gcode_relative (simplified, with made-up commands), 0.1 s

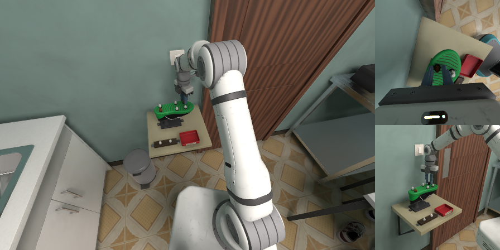R 624 278 158, -1 0 -100, -69 -72 1, 21. Camera -2 161 749, 60 9 -79, 15 -99 0

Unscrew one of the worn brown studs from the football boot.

G91 G1 X0.0 Y0.0 Z0.0 A-0.2 B0.0 C-10.3 S21.0
